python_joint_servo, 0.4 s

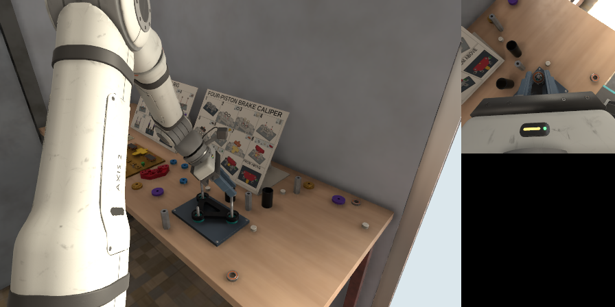R joints -37 31 111 -52 50 -55, 545 194 120, 39 -46 -80, -77 -64 0, 25. Torso joints 519. Base. Camera 46 -217 571, 68 56 -47, 63 -78 -1
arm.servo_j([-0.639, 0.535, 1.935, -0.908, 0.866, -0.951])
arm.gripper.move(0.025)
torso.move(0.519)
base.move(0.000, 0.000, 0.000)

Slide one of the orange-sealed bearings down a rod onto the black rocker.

arm.servo_j([-0.639, 0.651, 1.948, -1.006, 0.789, -0.807])
arm.gripper.move(0.000)
base.move(0.000, 0.000, 0.001)
